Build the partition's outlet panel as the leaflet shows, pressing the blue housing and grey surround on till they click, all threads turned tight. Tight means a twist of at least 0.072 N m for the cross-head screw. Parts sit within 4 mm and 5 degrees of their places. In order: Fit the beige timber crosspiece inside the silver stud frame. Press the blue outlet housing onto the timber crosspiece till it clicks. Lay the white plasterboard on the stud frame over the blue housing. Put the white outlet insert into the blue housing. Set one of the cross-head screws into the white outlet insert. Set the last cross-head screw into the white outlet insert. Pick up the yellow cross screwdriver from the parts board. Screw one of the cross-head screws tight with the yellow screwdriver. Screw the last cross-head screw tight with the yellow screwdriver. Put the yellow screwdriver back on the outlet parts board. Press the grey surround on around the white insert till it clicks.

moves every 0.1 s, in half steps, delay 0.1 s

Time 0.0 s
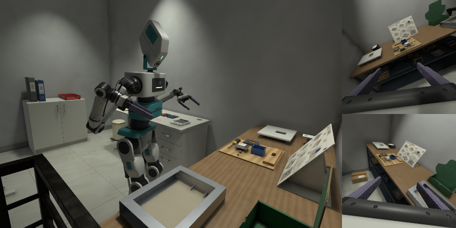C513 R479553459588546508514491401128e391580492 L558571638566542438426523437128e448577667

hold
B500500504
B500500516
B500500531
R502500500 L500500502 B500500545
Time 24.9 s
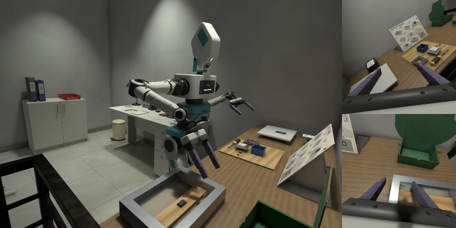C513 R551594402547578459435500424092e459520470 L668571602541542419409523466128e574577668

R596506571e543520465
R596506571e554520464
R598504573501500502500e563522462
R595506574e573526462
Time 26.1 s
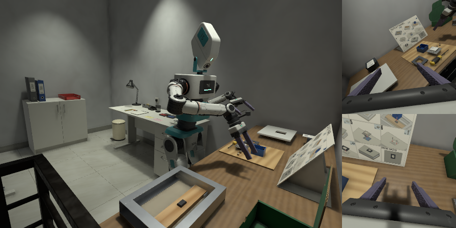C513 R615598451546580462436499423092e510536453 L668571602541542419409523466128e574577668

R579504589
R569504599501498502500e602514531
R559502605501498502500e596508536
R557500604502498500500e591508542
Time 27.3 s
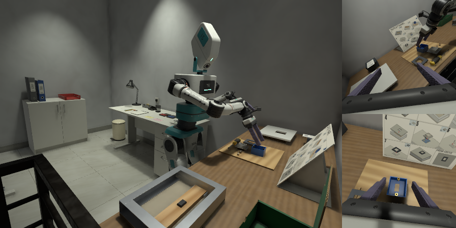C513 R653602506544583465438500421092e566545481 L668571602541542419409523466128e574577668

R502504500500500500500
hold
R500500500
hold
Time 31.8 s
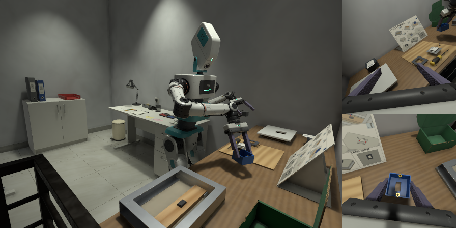C513 R598598445519583447406501467073e516539453 L668571602541542419409523466128e574577668

R406482413500532502500
R406484413500532502500
R403486415500534500500
R401486416498534500500
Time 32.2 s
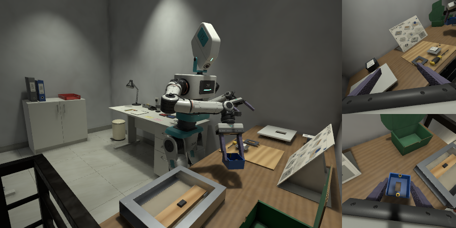C513 R578594425505583445400500491073e500535453 L668571602541542419409523466128e574577668

R400486418498534501500
R400488420500536502500e461478507
R400490420500538500500
R399492422498538500500
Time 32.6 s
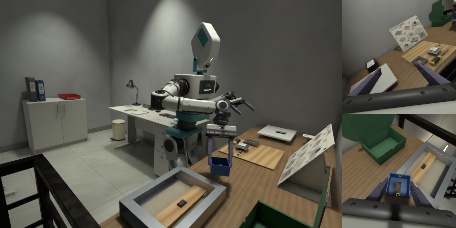C513 R555592407490583445402500518073e488531455 L668571602541542419409523466128e574577668

R397494424500538500500
R397496426500538500500
R398508428498538501500
R405524432498538501500
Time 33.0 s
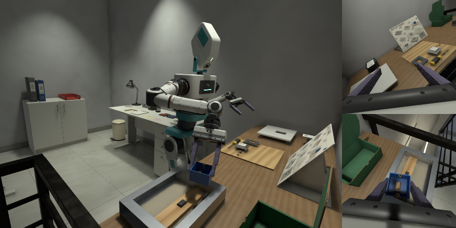C513 R532590390475584451411500546073e482529456 L668571602541542419409523466128e574577668

R432542451500530502500
R461554472500518502500
R484544488498508501500
R497524497498502500500
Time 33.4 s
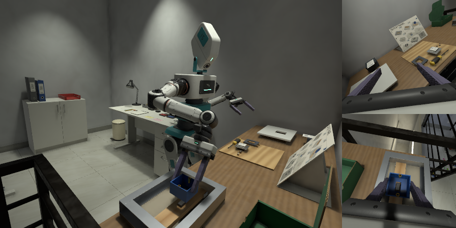C513 R516599378463583458424499565073e485531456 L668571602541542419409523466128e574577668

R500510500
hold
hold
hold
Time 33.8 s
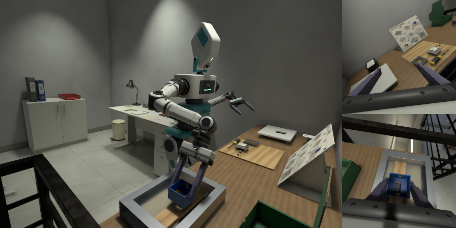C513 R516602378463583458425500566073e486533456 L668571602541542419409523466128e574577668

hold
R502506500
R502514500
R500518500
R500516500500498502500
R500512500
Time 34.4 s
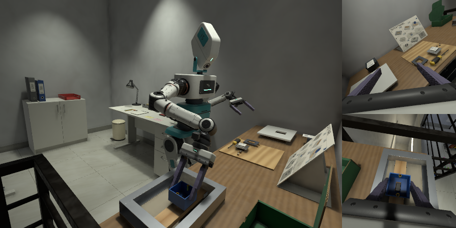C513 R516605378463583458425500566073e486533456 L668571602541542419409523466128e574577668

R500508500
R500508500
R500508500
R500506500
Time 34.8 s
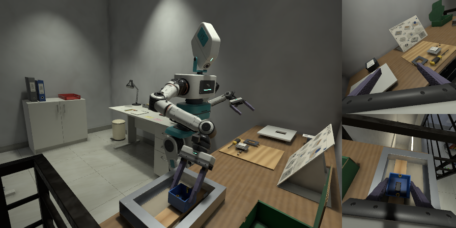C513 R516607378463583458424500565073e487534456 L668571602541542419409523466128e574577668

R500506502
R501506502
R500506500
R500510500
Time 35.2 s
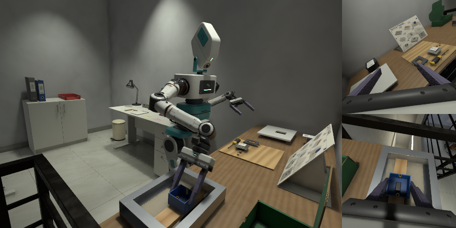C513 R516609378463582457424500565073e487535456 L668571602541542419409523466128e574577668

R500516500
R500522500
R500530500
R500536500
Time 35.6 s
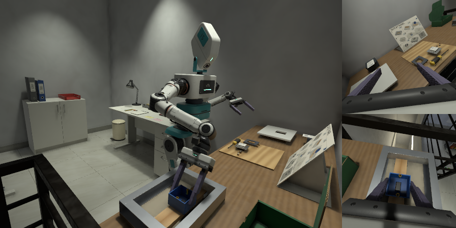C513 R516609378463582457424500566073e488535456 L668571603541542419409523466128e574577668

R502542500
R502542500502500499500
R502540500
R502530500
